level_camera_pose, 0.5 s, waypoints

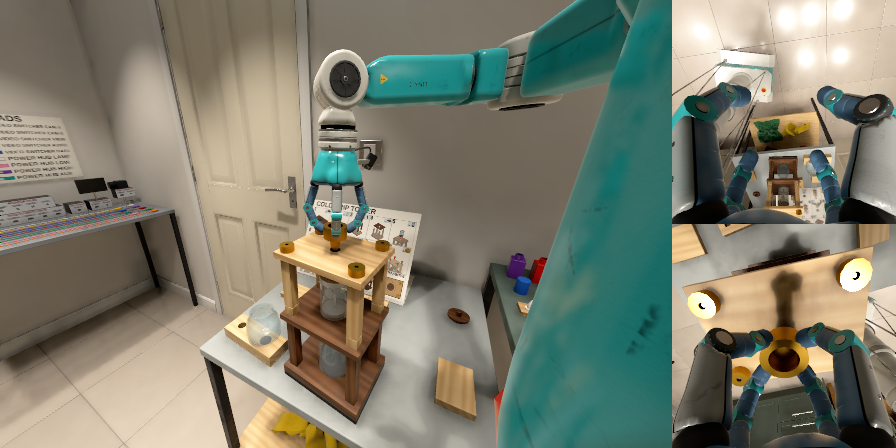R 0 137 367, -2 100 0, 1 0 -100, 33, tips 0 -22 122, 23 0 122, 0 24 122, -24 0 122. L -383 -48 -189, 0 100 0, -98 0 -18, 77, tips 0 45 123, 45 0 123, 0 -46 123, -46 0 123. Base. Head -50 20. Camera 486, 0 34 94, 100 0 0
R500534342498600500501500400033t500500500i500500500m500500500r500500500 L404488203500600500402500482077t500500500i500500500m500500500r500500500 B500500500 E500500

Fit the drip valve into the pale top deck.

R500540342498600500501500400018t500531478i460502471m503457465r542502467 L404488203500600500402500482078m500499500
